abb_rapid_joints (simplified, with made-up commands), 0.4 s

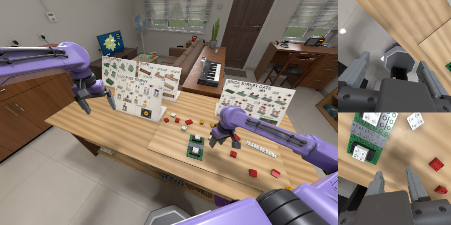R joints 161 95 16 131 -60 -109 70, 368 -340 137, 1 2 -100, 9 -100 -2, 45. L joints 149 8 21 77 9 -90 45, 560 177 335, 0 0 -100, 0 -100 0, 94. Torso joints 712. Base. Camera 129 -22 672, 69 -18 -70, -25 -97 0
T_ROB_R: MoveAbsJ [161.2,94.5,15.8,131.5,-59.6,-109.1,69.9], v10, fine, tool0;
T_ROB_R: g_MoveTo 44.7;
T_ROB_L: MoveAbsJ [148.7,7.8,20.6,77.4,9.1,-90.0,45.2], v10, fine, tool0;
T_ROB_L: g_MoveTo 94.0;
Set_torso [712.5];
Set_base [0.0,0.0,0.0];

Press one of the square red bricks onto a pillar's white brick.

T_ROB_R: MoveAbsJ [149.2,122.7,34.5,127.0,-63.2,-134.2,28.8], v300, fine, tool0;
T_ROB_L: MoveAbsJ [148.6,7.8,20.5,77.3,9.1,-90.0,45.2], v10, fine, tool0;
